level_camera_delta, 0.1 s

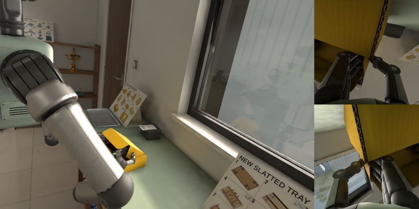R -51 563 862, 49 -1 87, -87 -10 48, 0, tips 0 -13 143, 23 0 145, 0 2 146, -23 5 145. L -184 566 1016, 94 0 34, -34 11 93, 3, tips 0 13 143, 23 -6 147, 0 -7 146, -23 -8 146. Base. Camera 669, 5 31 95, 99 -15 0

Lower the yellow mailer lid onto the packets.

R500504501499500502500t500520490i500490494m500488493r500485494 L501500500500500500522t500513501i500486500m500487501r500488501 B500500500
